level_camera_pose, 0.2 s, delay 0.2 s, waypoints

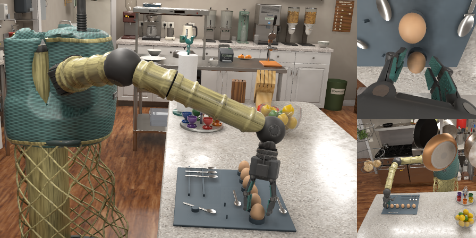R 264 612 1206, -12 96 -27, 92 1 -38, 54. Base. Camera 665, 1 28 96, 100 -4 0
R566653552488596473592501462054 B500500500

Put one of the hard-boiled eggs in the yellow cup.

R566653552489596473592500462035
